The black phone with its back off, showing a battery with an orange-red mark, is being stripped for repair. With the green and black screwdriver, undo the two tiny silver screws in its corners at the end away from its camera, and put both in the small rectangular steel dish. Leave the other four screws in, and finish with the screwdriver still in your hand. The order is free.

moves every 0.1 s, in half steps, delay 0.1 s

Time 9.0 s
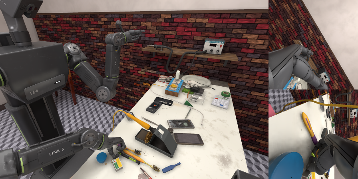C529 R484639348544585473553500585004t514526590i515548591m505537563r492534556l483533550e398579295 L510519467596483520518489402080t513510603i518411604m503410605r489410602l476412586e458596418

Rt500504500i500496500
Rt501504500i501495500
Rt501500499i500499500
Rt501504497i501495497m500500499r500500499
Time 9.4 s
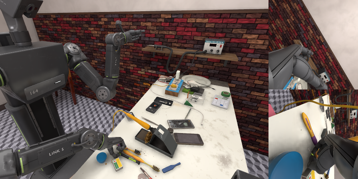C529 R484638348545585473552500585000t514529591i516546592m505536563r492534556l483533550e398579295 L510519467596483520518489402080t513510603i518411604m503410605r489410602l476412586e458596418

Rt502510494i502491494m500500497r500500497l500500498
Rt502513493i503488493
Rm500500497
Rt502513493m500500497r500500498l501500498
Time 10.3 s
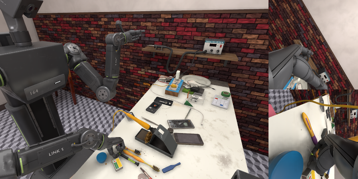C529 R484638348544585473552500585000t514529590i516545591m505537556r492534551l483533546e398579294 L510519467596483520518489402080t513510603i518411604m503410605r489410602l476412586e458596418

R490434490t501506497i501495497m500500498r500500498l500500498
R488426486m500501498r500501498l500501499
R486426487
R489442488t501507496i502493496
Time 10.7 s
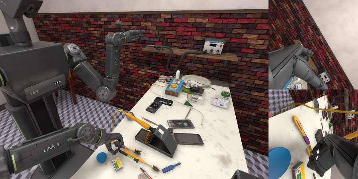C529 R483629346545585473552500585000t514529590i516545591m505537553r492534549l482533544e397573291 L510519467596483520518489402080t513510603i518411604m503410605r489410602l476412586e458596418

Rt501509496i502492495r499501499l500501499
Rt500506498i500495497
Rt501505498
R498498501r500501499l500501500
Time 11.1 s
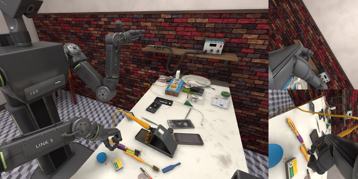C529 R481622345545585473552500585000t514530590i519544592m505538553r491535548l482534543e396569289 L510519467596483520518489402080t513510603i518411604m503410605r489410602l476412586e458596418

hold
hold
Li499500500m500506500r500501500
Li498500500m500528495r500517501l501507503
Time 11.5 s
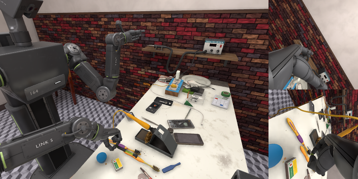C529 R481622345544585473552500585000t514529590i516545592m505538553r492536547l482535543e396569289 L510519467596483520518489402080t513510603i518411604m503410605r489410602l476412586e458596418

Li496500500m501547477r501544490l503531505
Li496500500m502543464r502553464l506551488
Lm503523467r502537457l505545464
Lr501513466l505522461
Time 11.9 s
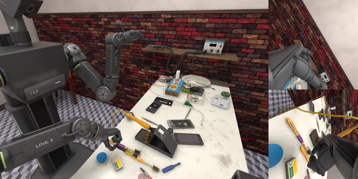C529 R481622345544585473552500585000t514529590i516545592m505538553r492536547l482535543e396569289 L510519467596483520518489402064t513510603i514411604m504456584r490454591l477445590e458596418

Lm500502493l501503477
Lm500501495l500499492
L498498501r500499498
L498494501501500497500
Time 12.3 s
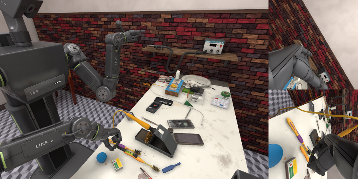C529 R481622345544585473552500585000t514529590i516545592m505538553r492536547l482535543e396569289 L510519467596483520518489402060t513511603i513412604m505463565r491467557l482467552e458596418

L500480500505498488500l500500499
L502462499511494478500
Ri501494496 L504438495518494465500
L506416485526494452500
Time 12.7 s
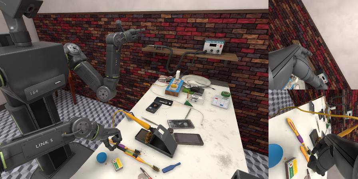C529 R481622345544585473552500585000t514529590i516545592m505538553r492536547l482535543e396569289 L510516467595478521519490402060t513511603i513412604m505464562r491466556l482467550e459596419

L507398471536500437500
L508386448547510427500
L513384418558524423500
L520394382570540423500
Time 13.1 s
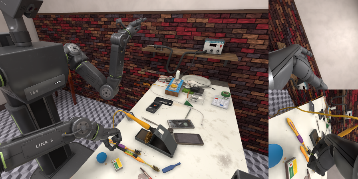C529 R481622345544585473552500585000t514529590i516545592m505538553r492536547l482535543e396569289 L511500463583447515519501402060t513511603i513412604m505464562r491466556l482467550e462596426

L532418349584558432500
L545456319595578449500e518494600
L561506297606596472500e518486609
L570558271615610499500e521472611
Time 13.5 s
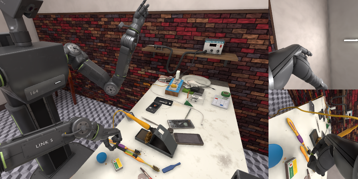C529 R481622345545585473552500585000t514529590i516545592m505538553r492536547l482535543e396569289 L515484439554422468500538408060t513511603i513412604m505464562r491466556l482467550e465596439

L554600234627614520500e533446598
L518620218630602525500e546420577
L479632230625586521500e551402557
L457642273616570512500e550394546
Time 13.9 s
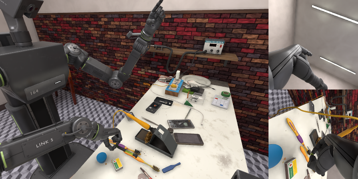C529 R482622345544585473552500585000t514529590i516545592m505538553r492536547l482535543e396569289 L523496396514466407457583464060t513511603i513412604m505464562r491466556l482467550e470589453

L455654329609558509500e543394538
L464662387602548508500e533400537
L479664441594538510500e526404536
L493656483584530512500e517412536
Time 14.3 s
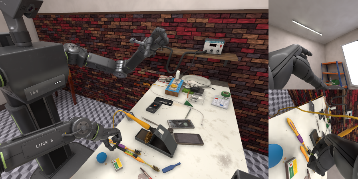C529 R481622345544585473552500585000t514529590i516545592m505538553r492536547l482535543e396569289 L515522362478526406450580534060t513511603i513412604m505464562r491466556l482467550e477573459

Rt501505498 L504640516573524513500e511424533
L512620539564518513500e506434528
L514598551553512514500e504442525
L513578554543508513500e503454519
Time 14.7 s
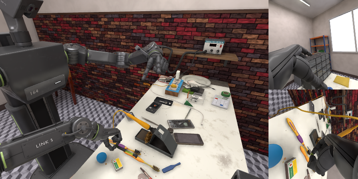C529 R482622345544585473552500585000t514529590i516545592m505538553r492536547l482535543e396569289 L514545361463557427454557568060t513511603i513412604m505464562r491466556l482467550e479561465

L511558551533506511500e500466516
L508538541523504508500e500478509
L504522525514502504500e500486504
Le502492499
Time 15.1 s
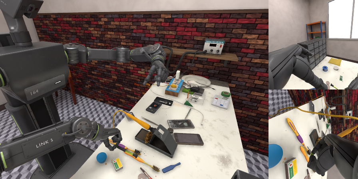C529 R482622345544585473552500585000t514529590i516545592m505538553r492536547l482535543e396569289 L517559371455570445454535582060t513511603i513412604m505464562r491466556l482467550e479555469

hold
hold
hold
Ri501493495
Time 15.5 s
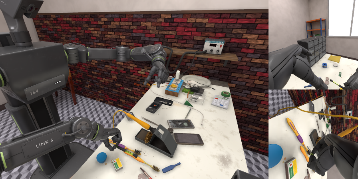C529 R482622345544585473552500585000t514529590i516545592m505538553r492536547l482535543e396569289 L518561373454571447454532583060t513511603i513412604m505464562r491466556l482467550e479554469

hold
hold
L493496499
hold
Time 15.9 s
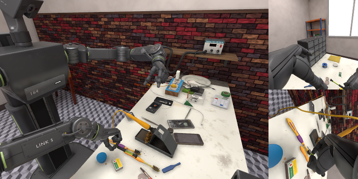C529 R482622345544585473552500585000t514529590i516545591m505538552r492536547l482535543e396569289 L517561373454571447454532583060t513511603i513412604m505464562r491466556l482467550e479554469

hold
hold
hold
R497486499497494495500 L496498500t500497501i500504501
R496474497494486489500 L492498498t500491501i500510501
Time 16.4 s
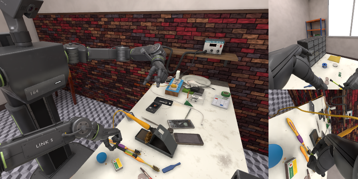C529 R482622345544585473552500585000t514529590i516545591m505538552r492536547l482535543e396569289 L517560373454571447454532583060t513510603i513413604m505464562r491466556l482467550e479553470

R494456494493478483500 L488498495t500489501i500512500
R495446491493470479500 L485498494t500488500i500509499
R494438489491466475500 L485496492t500489500i500509500
R493436488490464473500 L483496493t500488500i500512500
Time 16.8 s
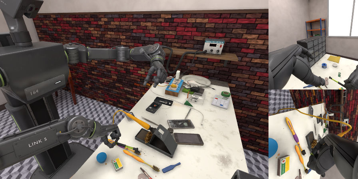C529 R482615344555580476541499591000t514529590i516545591m505538552r492536547l482535543e394565286 L516560372454571447454532583040t513497605i513426605m505464562r491466556l482467550e479553470

R494434489490464473500t501505499 L483496493t500487500i500512500
R494436489490464473500t501506498 L483498493t500489500i500507500
R495434491490464473500t501507497i502492494 L483498493t500492500i500505500
R495434491490464473500t501509496i502491494 L485498492t500495499i501509498m500500499r500500499l500500499
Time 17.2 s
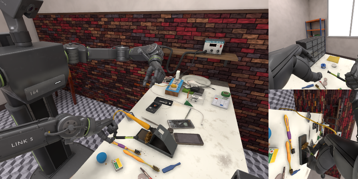C529 R481604343571569485521500598000t515529591i516545591m505538552r492536547l482535543e390556283 L513560371454571447454532583020t513483605i513438605m505464562r491466556l482467550e479553471

R499434494490464473500t501510495i503490493 L483496493t500501500i500502500m499500500r500500499l500501500
R504436498490466473500t501512494i503489492 L485496492t500497499i500503499m499500500
R507436505490466473500t501513493i503488491 L485496494t501485496i501513496m500500499r500500499l501500499
R510436515490464473500t500511494i502490493 L485498492t500499500i499498500m501500500r500500501l501500500
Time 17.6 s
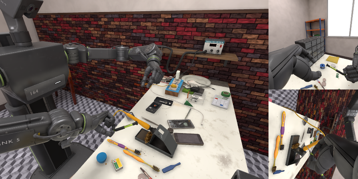C529 R482593342582557497501504600000t516529591i516544591m505538552r492536547l482535543e388544281 L511560370454571447454532583013t513480604i513444605m505464562r491466555l482468550e479553471

R511436521490464473500t500510495i502491494 L483498493r500500501
R515438528490464473500t500511494i502490493 L483498493m500500501
R519438535490464473500t500512493i502489492 L483496493i500497501
R524438540489464472500t500513493i502488492 L484496495
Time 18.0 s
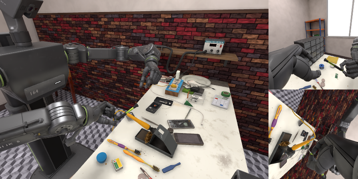C529 R485583346589545511482511598000t516529591i516544591m505538552r492536547l482535543e387550281 L509560368454571447454532583014t513480604i512441605m506464562r492466556l482468550e478553471

R526438543489462472500 L484496495
R527438542490464473500e548516526 L484496495
R525442541491466475500e546508525 L485496492
R523446538492470477500t500511494i502490493 L485496494
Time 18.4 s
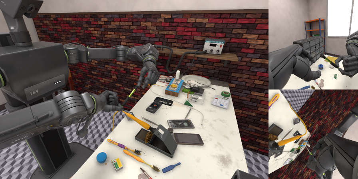C529 R489572353590533528465520591000t516529591i517544591m505538552r492536547l482535543e393555284 L507559368454571447454532583015t513480604i513441605m505464562r492466556l482468550e478553472

R516456530494476481500t499507497i501494496 L487498493
R512468523496482484500t499506497i501495497 L489498497
R508480514497488490500
L495498498
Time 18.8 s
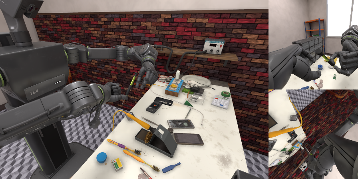C529 R492565358589524539455528585000t515529591i517544591m505538552r492536547l482535543e400555287 L505559367454571447454532583015t513480604i513441605m505464562r492466556l482468550e478553472

hold
hold
hold
hold
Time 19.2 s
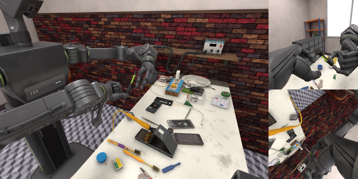C529 R493564359588524540454529584000t514529591i517545591m505538552r492536547l482535543e401555288 L505559366454571447454532583015t513480604i513441605m505464562r492466556l482468550e478553472

hold
hold
R496500497
hold
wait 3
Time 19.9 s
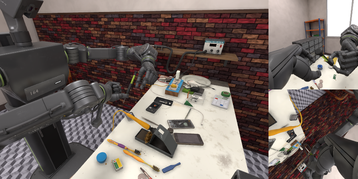C529 R493565359588524540454529584000t514529591i517545591m505538552r492536547l482535543e401556288 L505559366454571447454532583015t513480604i513441605m505464562r492466556l482468550e478553472

L489498497
L481498494496498497500
L471496488495494496500
L462496484493492495500
L459494483495492496500
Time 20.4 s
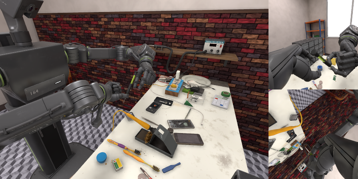C529 R493565359588524540454529584000t514529591i517545591m505538552r492536547l482535543e401556288 L502559365456571445453534581015t513480604i513441605m505464562r492466556l482468550e478553473

L462492484495494496500e498490508
L468490488e498488505
L475490491e500490500
Le500494500
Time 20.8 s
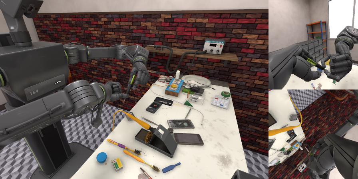C529 R493565359588524540454529584000t514529591i517545591m505538552r492536547l482535543e401556288 L497558363459570442451537579015t513480604i513441605m505464562r492466556l482468550e477551475

hold
hold
hold
Rt502506497 Lt500496500i500505500
hold
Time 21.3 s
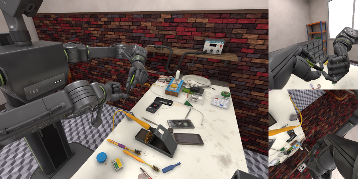C529 R493565359588524540454529584000t514529591i517545591m505538552r492536547l482535543e401555288 L496557362459570442451537579015t513480604i513441605m505464562r492466556l482468550e477550475

Lt500496500i500505500
Lt500496500i500505500
Li500505500
Lt500497500i501506500
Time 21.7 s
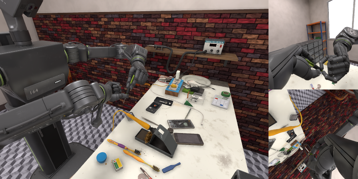C529 R493565359588524540454529584000t515529591i517545591m505538552r492536547l482535543e401555288 L496557362459570442451537579008t513476604i513447606m505464562r492466556l482468550e477550475

Lt500496500i501506500
Li501506500
Lt500496500i500503500
Lt500494498i501508497r500500499
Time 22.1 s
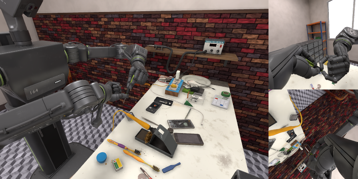C529 R493565359588524540454529584000t515529591i517545591m505538552r492536547l482535543e401555288 L496557362459570442451537579002t513472605i514452606m505464562r492466556l482468550e477550475

Lt501486495i503516493m500500498r500500497l500500498
Lt502480492i504522489m500500497
Li503520490l501500498
Lt503480492i501521490m500500497r500500498l501500498
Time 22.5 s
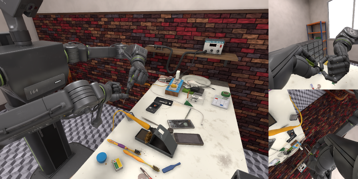C529 R493565359588524540454529584000t515530590i517545592m505538552r492536547l482535543e401555288 L496557362459570442451537579000t512471604i517455606m505464561r492466553l482468549e477550475

Li503520490r500500498
Lm500500497r500500498l500500498
hold
Lt505479492m500500497r500500498l500500498
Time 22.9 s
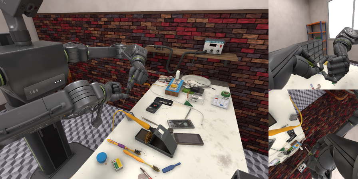C529 R493565359588524540454529584000t515529590i517545592m505538552r492536547l482535543e401555288 L496557362459570442451537579000t512471604i514455605m505463558r492467551l483468546e477550475

hold
hold
Lm500500498r500499498l500499499
hold
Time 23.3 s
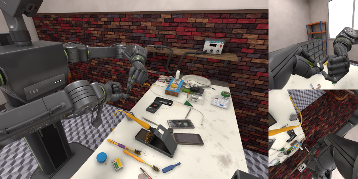C529 R493565359588524540454529584000t515529591i517545592m505538552r492536547l482535543e401555288 L496557362459570442451537579000t512471604i514455605m505463555r492467549l482467545e477550475

hold
Li504520491m500499499l501501501
hold
hold
Ll501501501
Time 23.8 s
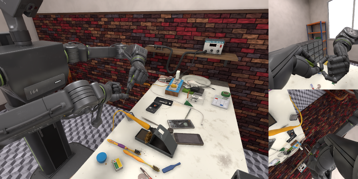C529 R493565359588524540454529584000t515529591i517545591m505538552r492536547l482535543e401555288 L496557362459570442451537579000t513471604i514454606m505462553r492466548l483468545e477550475

Li504521490
hold
hold
hold
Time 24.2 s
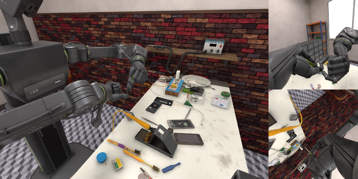C529 R493565359588524540454529584000t515529591i517545591m505538552r492536547l482535543e401555288 L496557362459570442451537579000t513471604i514454606m505462553r492466548l483468545e477550475

hold
Rt501503499i500497498
Rt501500500i500499500
Rt500499500i500501500
Rt500498500i500502500
Rt500497500i500503500
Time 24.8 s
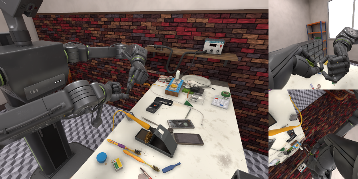C529 R493565359588524540454529584000t515529591i517545592m505538552r492536547l482535543e401555288 L496557362459570442451537579000t513471604i514454606m505462553r492466548l483468545e477550475

Rt500497500i500503500
Rt499492500i499510500m500499504r500500502l500498502
Rt499492501i498511500m500500505r500499503l500499502
Rt499495500m500500506r500498506l500498505
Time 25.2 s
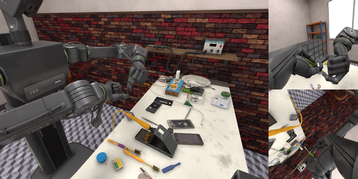C529 R493565359588524540454529584007t515525591i517550592m505537553r492536547l482535543e401555288 L496557362459570442451537579000t513471604i514454606m505462553r492466548l483468545e477550475

Rm500500505l500500503
Ri499501500m500500504r500500503l500500502
Rm500499503r500500502l500500501
Rr500500502l500500501
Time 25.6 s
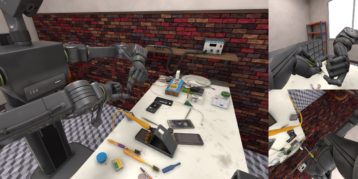C529 R493565359588524540454529584016t514520591i515559592m505537560r492534553l481534547e401555288 L496557362459570442451537579000t513471604i514454606m505462553r492466548l483468545e477550475

Rm500500501l500500501
R477492492l501500501
R444484476r500500501l501499502
R410474460l501500501
R389470451l500500501
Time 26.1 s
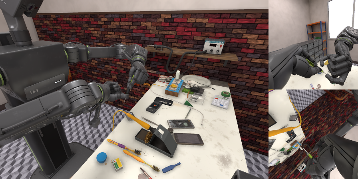C529 R490564357588524540454529584016t514520591i514559592m505537562r492534555l482533549e398555287 L496557362459570442451537579000t513471604i514454606m505462553r492466548l483468545e477550475

R402474457e412488459 L496498500500500500500
R436484473
R471492488
hold
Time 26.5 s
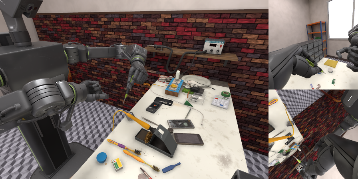C529 R475560350589523540455529584016t514520591i514559592m505537562r492534556l482533550e384553279 L495557362459570442451537579000t513471604i514454606m505462553r492466548l483468545e477551475

hold
hold
L505498522503496501500e494492515
L518498545504492500500e486488533
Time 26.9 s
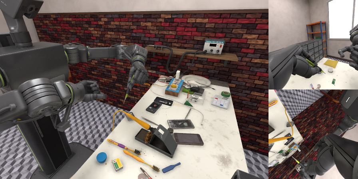C529 R474560350588524540454529584016t514520591i514559592m505537562r492534556l482533550e383553279 L496557362459570442451537579000t513471604i514454606m505462553r492466548l483468545e477551475

L534500579507484501500
L544500602510480501500
L550500618512478501500
L552502622514478501500
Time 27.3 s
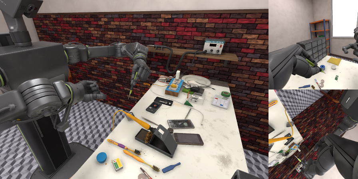C529 R474560350588524540454529584016t514520591i514559592m505537562r492534556l482533550e383553279 L500557372463572441445534576000t513471604i514454606m505462553r492466548l483468545e474549483

L553504624514476501500
L552508622516474500500
L552518622519470501500
L549528619519468501500
